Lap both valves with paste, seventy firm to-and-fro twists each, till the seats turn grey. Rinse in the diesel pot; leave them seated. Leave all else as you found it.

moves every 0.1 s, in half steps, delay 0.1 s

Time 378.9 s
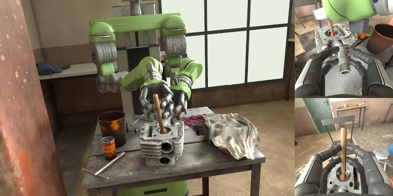C517 R503556404506534406400509497007t518488646i518512646m482511646r482488645e458559524 L510574437451550429418500557022t519519647i518481647m482480646r482520647e536575551

hold
R494506501499484496500
R492506501499470490500
R490506501498464488500
R490506501498462488500
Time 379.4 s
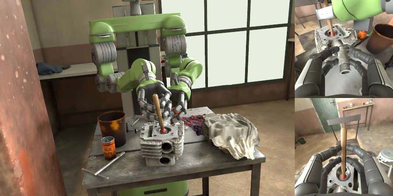C517 R503556404517533407402513487007t519488646i518512646m482511646r482487645e455559526 L510574437451550429418500557022t519519647i518481647m482480646r482520647e536575551

R490506501498462488500
R492506501498462488500
R492506501498462486500
R492506501498462486500
R492506501498462488500
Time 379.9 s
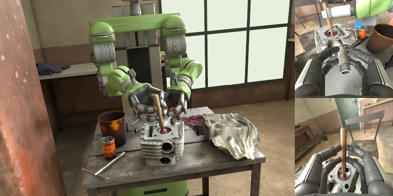C517 R503556404554525420416526452007t519488646i518512646m482511646r482488645e447562526 L510574437451550429418500557022t519519647i518481647m482480646r482520647e536575551

R492506501498462488500
R492506501498460486500
R492506499500460486500
R494506499500460488500
R494506501497466490500m500466478
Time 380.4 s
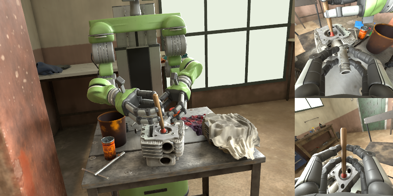C517 R502556404581514443442535426007t518488646i518512646m482511646r482488645e442565516 L510574437451550429418500557022t519519647i518481647m482480646r482520647e536575551

R495504505500492498500
R497504508503520508500
R501502508504532515500
R501504508504536517500
R501504506506538517500
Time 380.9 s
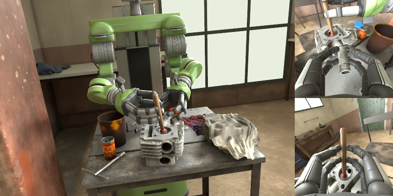C517 R502556404576516437436533431007t518488646i518512646m482511646r482488645e442565516 L510574437451550429418500557022t519519647i518481647m482480646r482520647e536575551

R501504504506538517500
R501504504504536517500
R501504504504536517500
R501504504504538517500
R502504502504538517500
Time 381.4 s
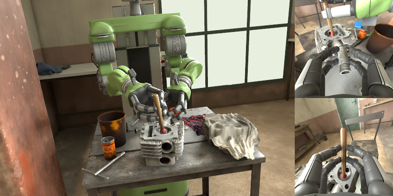C517 R503556404551526418414525455007t518488646i518512646m482511646r482488645e447561526 L510574437451550429418500557022t519519647i518481647m482480646r482520647e536575551

R502504502504538517500
R500504502502538516500
R500506502502538516500
R500504502502532514500
R498506502501508506500
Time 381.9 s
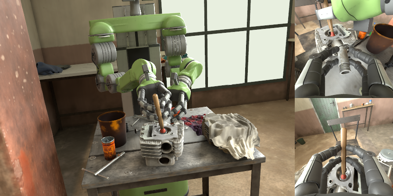C517 R503556404513532406401512490007t518488646i518512646m482511645r482488645e455560526 L510574437451550429418500557022t519519647i518481647m482480646r482520647e536575551

R492506501501480494500
R490506501500466488500
R490506501498464488500
R492506501498462488500
R492506501498462486500
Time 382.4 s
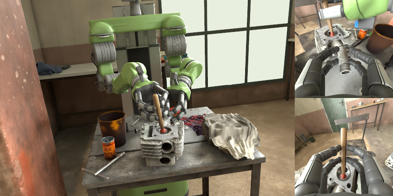C517 R503556404535530411406519470007t519489646i518512646m482511646r482487645e451560527 L510574437451550429418500557022t519519647i518481647m482480646r482520647e536575551

R490506501498462486500
R492506501498462486500 Lm500534485
R492506499498462488500
R492506501498462488500
R492506501500462486500
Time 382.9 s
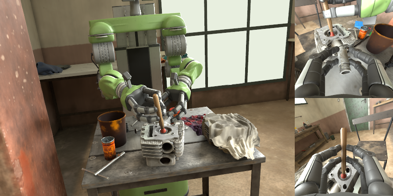C517 R503556404566521428425530441007t519488646i518512646m482511646r482488645e445564523 L510574437451550429418500557022t519519647i518481647m482480646r482520647e536575551

R492506501500460486500
R494506501498460488500
R494506501497466490500
R495504503500492498500
R497504506505520509500
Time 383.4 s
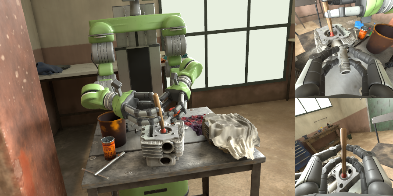C517 R502556403586510450450536421007t518488646i518512646m482511646r482488645e441565511 L510574437451550429418500557022t519519647i518481647m482480646r482520647e536575551

R501502510504532515500
R501502508504536517500
R501504506504536517500
R501504504504536517500
R501504504506538517500
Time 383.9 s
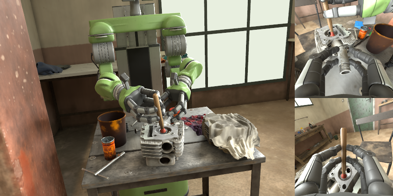C517 R502556404566520427425530441007t518488646i518512646m482511646r482488645e444564521 L510574437451550429418500557022t519519647i518481647m482480646r482520647e536575551

R501504504504538517500
R501504504504536517500
R501504504504536517500
R500504502504538517500
R502504502504538517500
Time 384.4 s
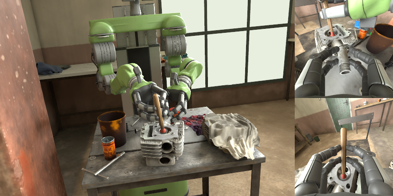C517 R503556404534530411406519470007t519489646i518512646m482511646r482488645e450561527 L510574437451550429418500557022t519519647i518481647m482480646r482520647e536575551

R502506502502538518500
R500504500502536516500
R498504502503524510500 Lm500534484
hold
hold
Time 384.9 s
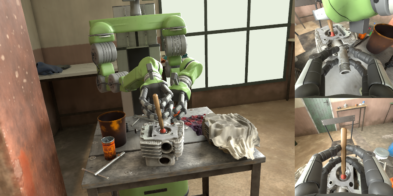C517 R503556404506534406400509497007t519488646i518512646m482510645r482487645e458559524 L510574437451550429418500557022t519519647i518481647m482480647r482520647e536575551

hold
R494506501499484496500
R492506501499470490500
R490506501500464488500
R490506501498462488500
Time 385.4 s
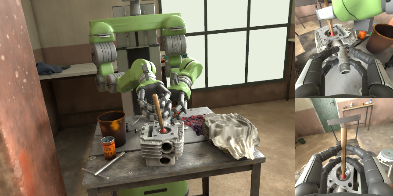C517 R503556404520532408402515484007t519488646i518512646m482510645r482487645e455559526 L510574437451550429418500557022t519519647i518481647m482480646r482520647e536575551

R492506501498462488500
R492506501498462486500
R492506501498462486500
R492506501498462486500
R492506501498462488500
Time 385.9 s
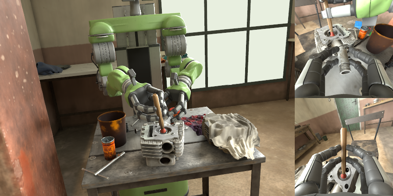C517 R502556404554525420416526452007t519488646i518512646m482511645r482487645e447562526 L510574437451550429418500557022t519519647i518481647m482480646r482520647e536575551

R492506501498460488500
R494506501498460486500
R494506501500460486500
R492506501500462488500
R494506501499466490500
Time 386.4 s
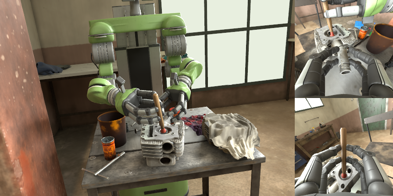C517 R502556404581514443442535426007t518488646i518511646m482511646r482488645e442565516 L510574437451550429418500557022t519519647i518481647m482480646r482520647e536575551

R495504503500492498500
R497504506503520508500
R501502510504532515500 Lm500534484
R501502508504536517500
R501504506506536517500
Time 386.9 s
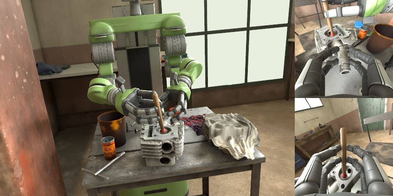C517 R502556404578515439438534429007t518488646i518511646m482511646r482488645e442565516 L510574437451550429418500557022t519519647i518481647m482480646r482520647e536575551

R501504504506536517500
R501504504504536517500
R501504504504538517500
R501504504504538517500
R501504504504538517500
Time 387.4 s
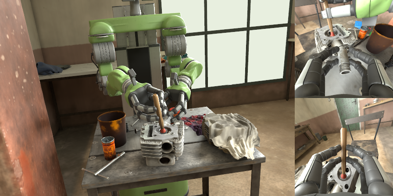C517 R503556404551526418414525455007t518488646i518512646m482511646r482488645e447561526 L510574437451550429418500557022t519519647i518481647m482480646r482520647e536575551

R502504502503538519500
R502504502503538519500
R500506502502538516500
R500504500502532514500
R496504501501508504500
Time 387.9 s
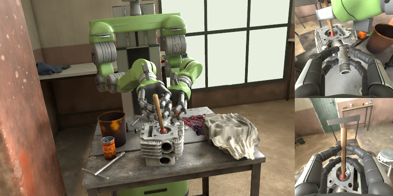C517 R503556404513533406401512490007t519488646i518512646m482510645r482487645e455560526 L510574437451550429418500557022t519519647i518481647m482480646r482520647e536575551

R492506501499480494500
R490506501498466488500
R490506501498464488500
R492506501498462488500
R492506501498462486500
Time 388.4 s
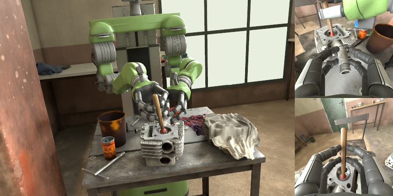C517 R503556404534530411406519470007t519488646i518512646m482510645r482487645e451560527 L510574437451550429418500557022t519519647i518481647m482480646r482520647e536575551

R492506501498462486500
R492506501498462488500 Lm500534485
R492506501498462488500
R492506501500460486500
R492506501500460486500
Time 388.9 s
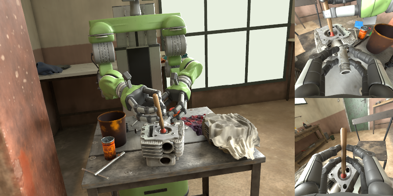C517 R502556404566521427425530441007t519488646i518512646m482511646r482487645e445564523 L510574437451550429418500557022t519519647i518481647m482480646r482520647e536575551

R494506499498460486500
R494506501498462488500
R492504501499466490500
R495504503500492498500
R499504506503520508500
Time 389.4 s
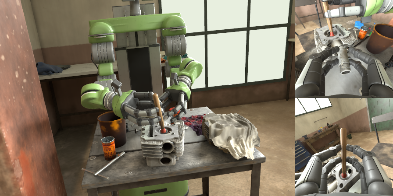C517 R502556403586510451451536421007t518488646i518512646m482511646r482488645e441564510 L510574437451550429418500557022t519519647i518481647m482480646r482520647e536575551

R501502510504532515500
R501502508504536517500
R501504506506536517500
R501504506506536517500
R501504504504538517500
